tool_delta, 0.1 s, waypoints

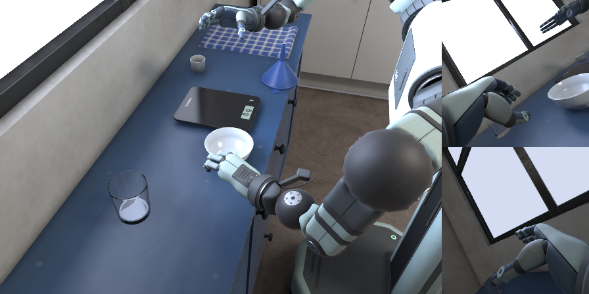R 2 416 877, -30 2 -96, -92 -29 28, 81, tips 13 -10 103, 18 89 104, 3 90 105, -11 90 102. L 1 587 571, -38 69 61, 67 66 -33, 34, tips 13 -16 104, 18 -62 105, 3 -63 105, -10 -63 102. Camera 1482, -1 68 74, 100 1 0

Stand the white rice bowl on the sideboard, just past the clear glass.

R500500500500500500500 L531507505494499527501t500500500m500500500r500500500
